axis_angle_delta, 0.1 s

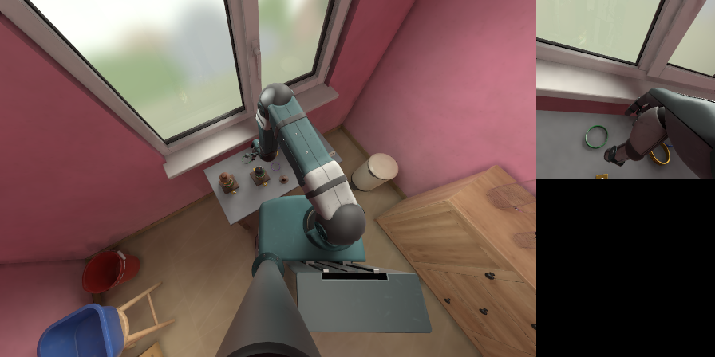R 511 269 110, -1 36 -93, 100 3 0, 47, tips 15 4 125, 15 89 126, 6 44 74. Camera -4 174 1023, 36 0 -93, 1 -100 0

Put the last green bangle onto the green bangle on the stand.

position: 1.6 0.5 -3.2; rotation: -0.71 -0.08 0.70 6.4; gripper: 4.7; thumb: 0.0 0.0 0.0; index: 0.0 0.0 0.0; middle: 0.0 0.0 0.0
